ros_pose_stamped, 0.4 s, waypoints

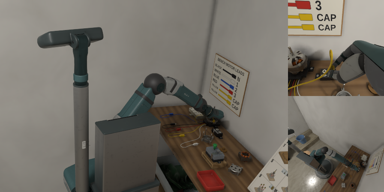R 167 -700 119, 51 -36 -78, -55 -83 2, 1, tips 15 36 123, 16 59 125, 7 45 63. Base. Camera -1005 475 943, 79 -46 -40, -48 -88 7
pose: {position: {x: 0.1670, y: -0.7003, z: 0.1191}, orientation: {x: 0.904, y: -0.268, z: 0.315, w: 0.104}}
gripper: {position: 0.0008}
thumb: {thumb_x: 0.0152, thumb_y: 0.0360, thumb_z: 0.1233}
index: {index_x: 0.0161, index_y: 0.0587, index_z: 0.1249}
middle: {middle_x: 0.0067, middle_y: 0.0449, middle_z: 0.0627}
base: {forward: 0.0000, left: 0.0000, turn_left: 0.000}

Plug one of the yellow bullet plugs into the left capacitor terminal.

pose: {position: {x: 0.1596, y: -0.7033, z: 0.1191}, orientation: {x: 0.896, y: -0.285, z: 0.325, w: 0.104}}
gripper: {position: 0.0003}
thumb: {thumb_x: 0.0157, thumb_y: 0.0428, thumb_z: 0.1212}
index: {index_x: 0.0171, index_y: 0.0519, index_z: 0.1228}
middle: {middle_x: 0.0066, middle_y: 0.0447, middle_z: 0.0632}
